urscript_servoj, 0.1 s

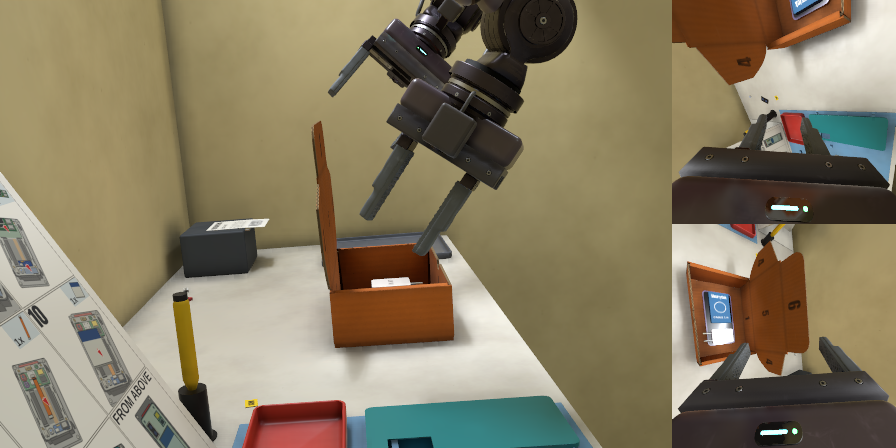R joints 25 91 -85 132 16 -21 -10, 379 -242 254, 67 32 -67, 71 -1 71, 100. L joints 70 18 -123 110 -54 -67 65, 371 48 160, 59 -1 -81, -76 35 -55, 48. Torso joints 943. Base. Camera 417 639 278, 2 -98 -19, -100 0 -8
servoj([0.4374, 1.5894, -1.4892, 2.2994, 0.2758, -0.3582, -0.1759]) # right
rq_move(24) # right
servoj([1.2182, 0.3170, -2.1443, 1.9201, -0.9478, -1.1665, 1.1281]) # left
rq_move(143) # left
set_torso([0.943])
set_base([0.000, 0.000, 0.0000])

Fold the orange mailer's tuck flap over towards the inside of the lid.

servoj([0.4412, 1.5627, -1.4837, 2.2806, 0.2671, -0.3682, -0.1686]) # right
set_base([0.000, 0.000, 0.0002])
